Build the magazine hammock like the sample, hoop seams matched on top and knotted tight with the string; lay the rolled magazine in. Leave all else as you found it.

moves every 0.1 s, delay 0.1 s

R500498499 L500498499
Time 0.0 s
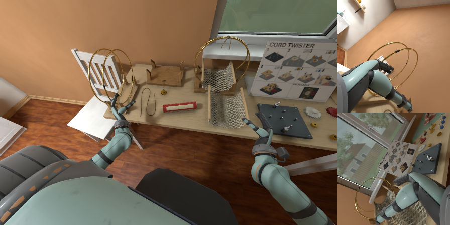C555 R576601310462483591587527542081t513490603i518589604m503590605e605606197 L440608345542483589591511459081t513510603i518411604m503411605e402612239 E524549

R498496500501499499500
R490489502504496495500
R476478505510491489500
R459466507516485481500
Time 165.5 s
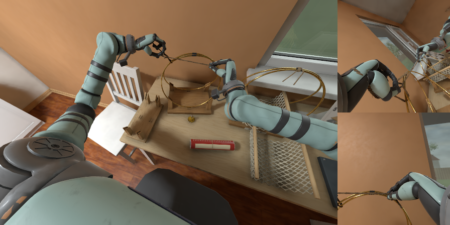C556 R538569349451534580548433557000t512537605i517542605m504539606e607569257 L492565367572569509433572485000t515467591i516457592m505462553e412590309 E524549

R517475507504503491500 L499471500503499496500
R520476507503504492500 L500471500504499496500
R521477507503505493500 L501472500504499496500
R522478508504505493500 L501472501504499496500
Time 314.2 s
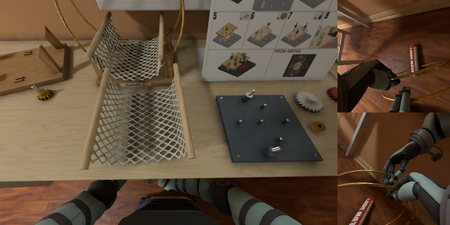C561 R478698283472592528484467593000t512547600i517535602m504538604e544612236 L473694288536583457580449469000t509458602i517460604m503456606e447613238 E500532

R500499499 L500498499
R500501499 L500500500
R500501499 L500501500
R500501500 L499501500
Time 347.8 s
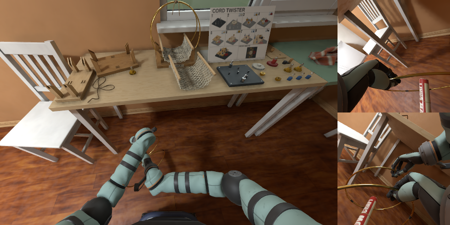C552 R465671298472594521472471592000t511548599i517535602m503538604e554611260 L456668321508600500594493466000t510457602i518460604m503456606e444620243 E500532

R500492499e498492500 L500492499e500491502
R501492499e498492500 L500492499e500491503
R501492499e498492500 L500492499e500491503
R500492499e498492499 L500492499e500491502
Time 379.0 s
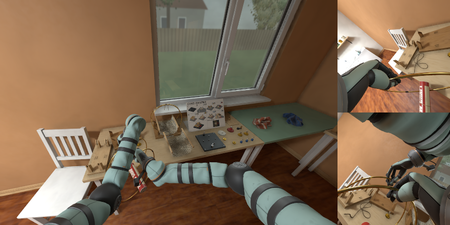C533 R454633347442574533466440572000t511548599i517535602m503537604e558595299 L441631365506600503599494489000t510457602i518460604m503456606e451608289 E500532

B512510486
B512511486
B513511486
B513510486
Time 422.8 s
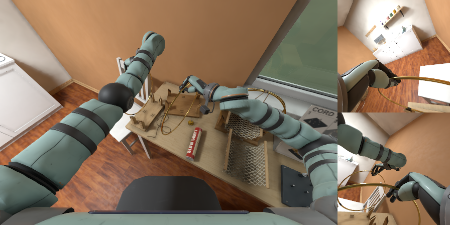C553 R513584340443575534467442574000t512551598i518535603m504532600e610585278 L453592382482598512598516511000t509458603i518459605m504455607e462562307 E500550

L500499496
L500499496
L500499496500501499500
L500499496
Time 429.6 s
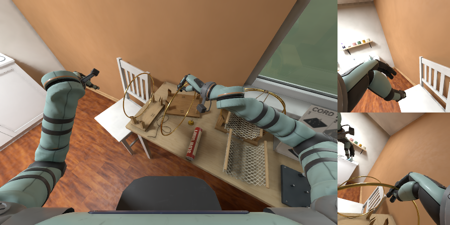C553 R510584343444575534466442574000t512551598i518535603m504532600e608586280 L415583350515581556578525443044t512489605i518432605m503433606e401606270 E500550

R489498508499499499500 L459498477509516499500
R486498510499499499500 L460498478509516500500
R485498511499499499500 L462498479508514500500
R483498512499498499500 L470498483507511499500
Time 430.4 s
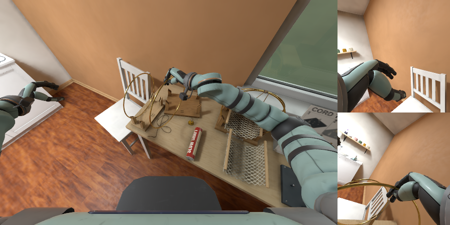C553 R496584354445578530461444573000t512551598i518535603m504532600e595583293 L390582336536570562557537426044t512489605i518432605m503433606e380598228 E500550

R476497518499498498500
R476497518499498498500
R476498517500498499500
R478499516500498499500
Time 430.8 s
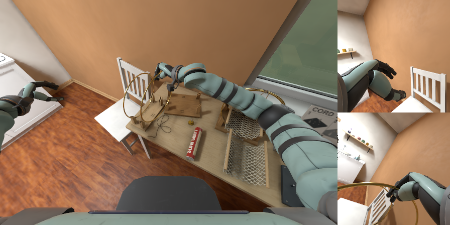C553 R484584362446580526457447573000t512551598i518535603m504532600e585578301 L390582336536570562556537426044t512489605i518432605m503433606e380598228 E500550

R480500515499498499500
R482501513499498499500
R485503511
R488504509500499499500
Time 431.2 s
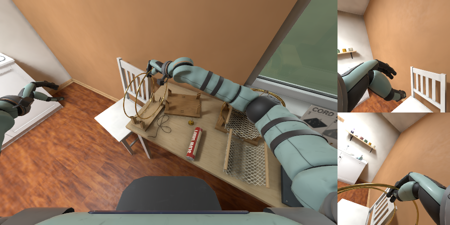C553 R475585369447581523453449572000t512551598i518535603m504532600e574574306 L390582336536570562556537426044t512489605i518432605m503433606e381598228 E500550

R490505507
R493506505
R496506503500499500500
R498506501
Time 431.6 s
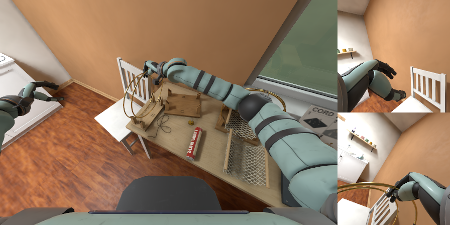C553 R471589373447582522452449572000t512551598i518535603m504532600e568573307 L390582336536570562556537426044t512489605i518432605m503433606e381598228 E500550

R500506500
R501505500
R501503499
R501502498
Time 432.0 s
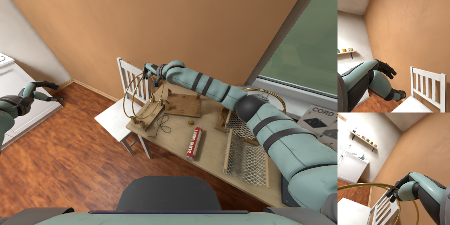C553 R470592373447582522452449571000t512551598i518535603m504532600e567573307 L390582336536570562556537426044t512489605i518432605m503433606e381598228 E500550

hold
R501499498
hold
hold
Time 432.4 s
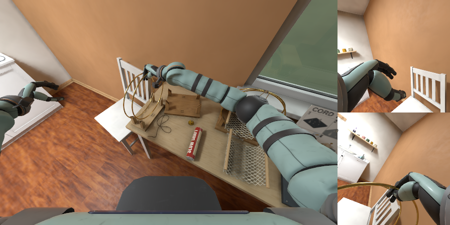C553 R470593373447582522452449571000t512551598i518535603m504532600e567574307 L390582336536570562556537426044t512489605i518432605m503433606e381598228 E500550

hold
hold
R502498499
R504497499
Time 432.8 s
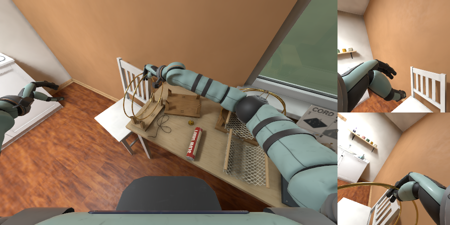C553 R470593373447582522452449571000t512551598i518535603m504532600e567574307 L390582336536570562556537426044t512489605i518432605m503433606e381598228 E500550

hold
hold
hold
hold
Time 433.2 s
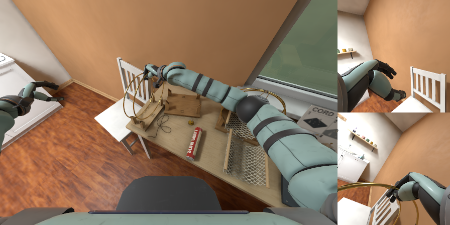C553 R471593373447582522452449571000t512551598i518535603m504532600e567574307 L390582336536570562556537426044t512489605i518432605m503433606e381598228 E500550

R501499499
R500499499
R499500499
R499500499
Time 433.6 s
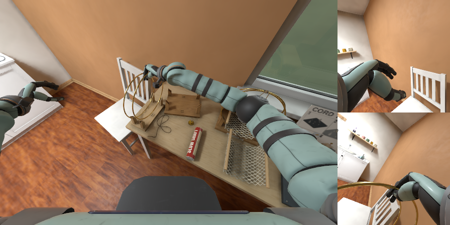C553 R470594374447582522452449571000t512551598i518535603m504532600e567574307 L390582336536570562556537426044t512489605i518432605m503433606e381598228 E500550

R499500499
R499501499
R499501499
R499500499
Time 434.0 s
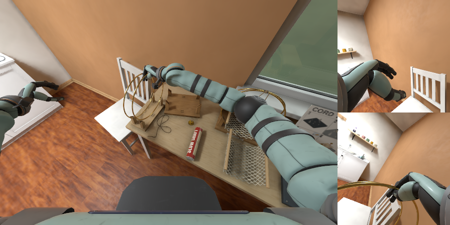C553 R469595374447582522452449571000t512551598i518535603m504532600e566575307 L390582336536570562556537426044t512489605i518432605m503433606e381598228 E500550

R499500500
R499500500500501500500
R499500499
hold
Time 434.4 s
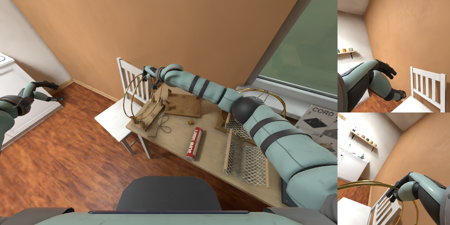C553 R469596374447582522452449572000t512551598i518535603m504532600e564575307 L390582336536570562556537426044t512489605i518432605m503433606e381598228 E500550

hold
R501498499
hold
hold
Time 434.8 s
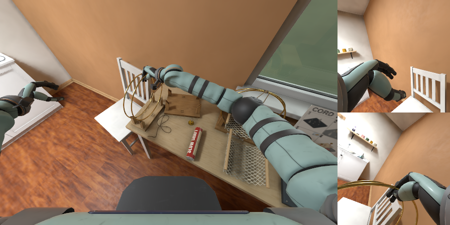C553 R468596374447582522452449572000t512551598i518535603m504532600e564576306 L390582336536570562556537426044t512489605i518432605m503433606e381598228 E500550

R501498498
hold
R502498498499499500500
hold
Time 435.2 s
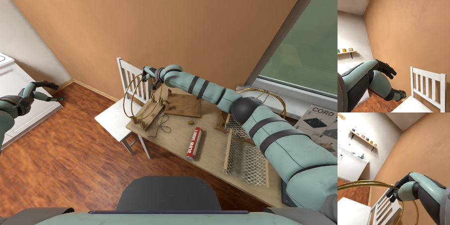C553 R468596374447582522452450572000t512551598i518535603m504532600e564576306 L390582336536570562556537426044t512489605i518432605m503433606e381598228 E500550

hold
R502497499
hold
hold
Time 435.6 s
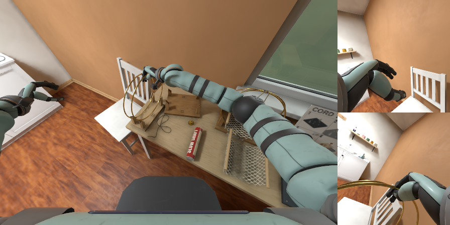C553 R468596374447582521452450572000t512551598i518535603m504532600e564575307 L390582336536570562556537426044t512489605i518432605m503433606e381598228 E500550

R502498498
hold
R502499498
R502500498
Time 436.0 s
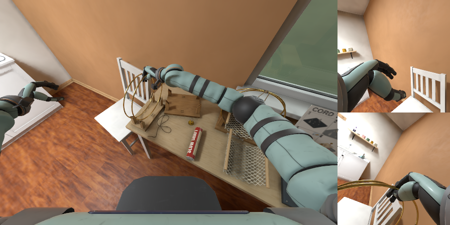C553 R469596374447582521452450572000t512551598i518535603m504532600e564575307 L390582336536570562556537426044t512489605i518432605m503433606e381598228 E500550

R501501499
R501502499
R501503498
R501503498
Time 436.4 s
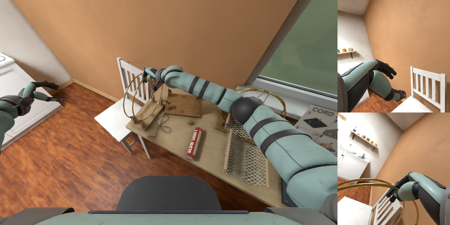C553 R469598374447582521452450572000t512551598i518535603m504532600e564576306 L390582336536570562556537426044t512489605i518432605m503433606e381598228 E500550

R501502499
R501501499
hold
hold
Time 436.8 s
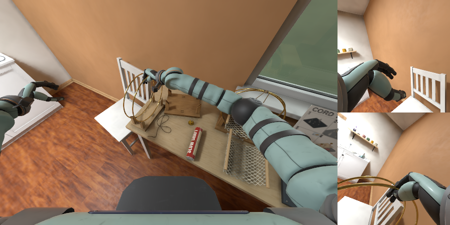C553 R469600374447582521452450572000t512551598i518535603m504532600e564577306 L390582336536570562556537426044t512489605i518432605m503433606e381598228 E500550

hold
R502499498
R503501498
R503502498501500500500
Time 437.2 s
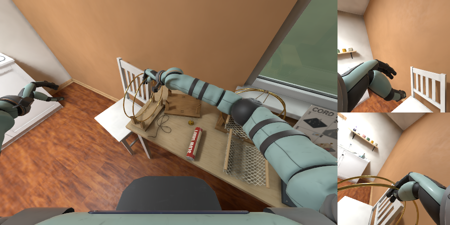C553 R469600374447582521452450572000t512551598i518535603m504532600e564577306 L390582336536570562556537426044t512489605i518432605m503433606e381598228 E500550

R503502498
R503501498
R503501498
R503502498
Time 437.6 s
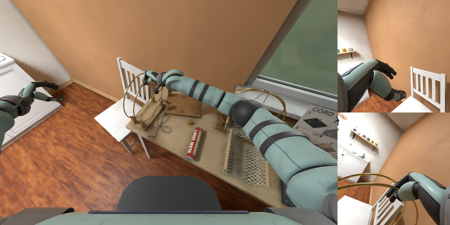C553 R470602374447582522452449572000t512551598i518535603m504532600e565578305 L390582336536570562556537426044t512489605i518432605m503433606e381598228 E500550

R502501498
hold
R501498498
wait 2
R501498499t504508495
Rt503498500i499498498m499507503
Rt501479506i501514503m499517505
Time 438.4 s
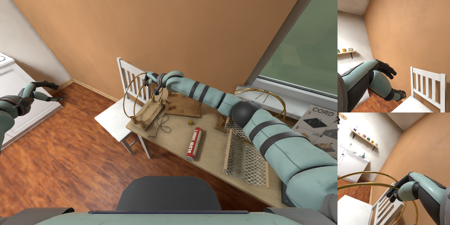C553 R470603374447582522452450572000t512551598i518535603m504532600e565579305 L390582336536570562556537426044t512489605i518432605m503433606e381598228 E500550

Rt501466507i501529504m499531505
Ri501524504m498530506
Ri501521503m498528506
Rt501466508m499525508
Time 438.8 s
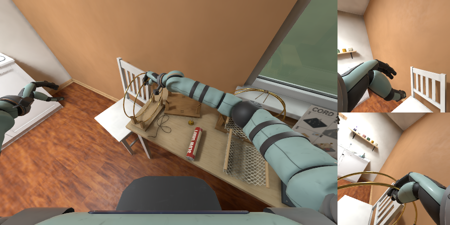C553 R470603374447582522452450572000t512549596i517538601m504537596e565579305 L390582336536570562556537426044t512489605i518432605m503433606e381598228 E500550

Rt500468507i501522506m498523508
Rt499467507i502523508m499523510
Rt499467507m498523510
Rt498467507i503524509
Ri503528509
Rt497468507i504529510m497524511
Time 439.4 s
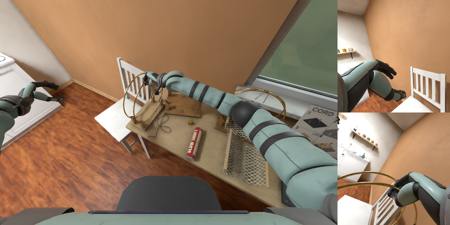C553 R470603374447582522452450572000t512546595i517536598m504539594e565579305 L390582336536570562556537426044t512489605i518432605m503433606e381598228 E500550

Rt497468506
Rt496468506i507529510
Ri506529509
Rt495469506
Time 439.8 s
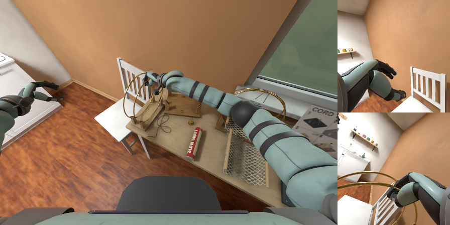C553 R470603374447582522452450572000t512544594i517534601m504539594e565579305 L390582336536570562556537426044t512489605i518432605m503433606e381598228 E500550

Rt495469505i506528506m497524511
Rt499487501i501511501m500511503
Rt501496501i499506500
Rt502499502i498503500m501502500
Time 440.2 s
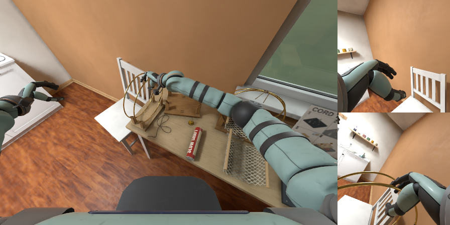C553 R470603374447582522452450572038t508514600i523566609m501564606e565579305 L390582336536570562556537426044t512489605i518432605m503433606e381598228 E500550

Rt502500502m501500500
Rt502501502i497500499
hold
Rt502501501i498500499m501500500
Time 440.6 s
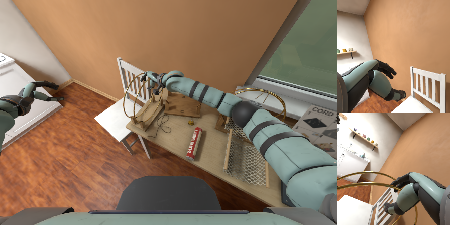C553 R470603374447582522452450572039t510514603i520567608m502565606e565579305 L390582336536570562556537426044t512489605i518432605m503433606e381598228 E500550

Ri499498498
hold
Rt501500501
Rt501500501i499499499
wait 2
R506491497
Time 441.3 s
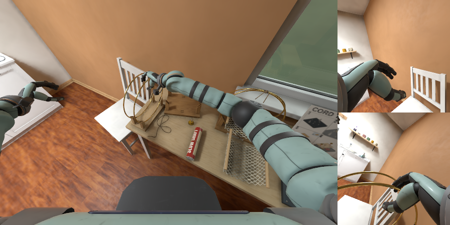C553 R470603374447582522452450572037t512514604i518564606m503565606e565579305 L390582336536570562556537426044t512489605i518432605m503433606e381598228 E500550

R511484495
R513481493
R513481493
R514479494e515488502
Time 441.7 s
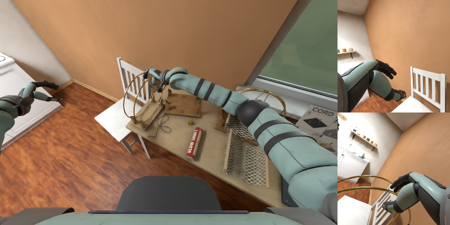C553 R474597372447582522452450572037t512514604i518564605m503565606e569578305 L390582336536570562556537426044t512489605i518432605m503433606e381598228 E500550

R516478494t500502500i500497500m500496499
R524481491498503501500t500505500i500495500m500494499
R534485489496506502500i500495500
R541497488494510503500t500504500m500496500
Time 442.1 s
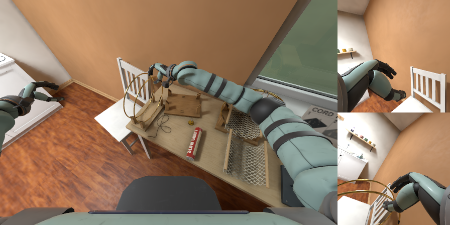C553 R483589369447582522455451574031t512517604i518560605m503561605e578574305 L390582336536570562556537426044t512489605i518432605m503433606e381598228 E500550

R545510489492513504500i500497500m500499500
R547516489492514504500t501510498i499492498m500497499
R547517489492515504500t500501500i500499500m500499500
R546517489491515504500t501508499i500495499m500497500
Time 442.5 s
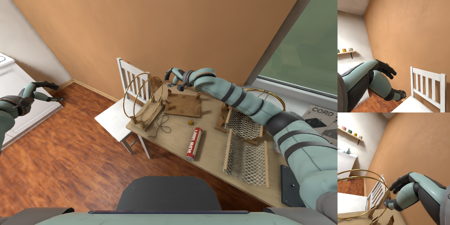C553 R502593365447581524473457586021t513523604i518555605m503558605e591581296 L390582336536570562556537426044t512489605i518432605m503433606e380599228 E500550

R546517489491515504500t500497501i500504501m500501501
R547517489492515504500
R547518489492515504500e525507472
R547518489491515504500
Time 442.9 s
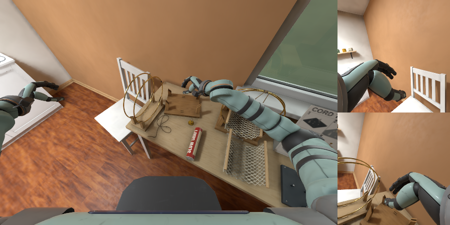C553 R522601360447581525496468595022t513522604i518557605m503558605e603588284 L390582336536570562556537426044t512489605i518432605m503433606e380599228 E500550

R547517489491515504500
R546517489492515504500
R546517489492515504500
R546516490491515504500
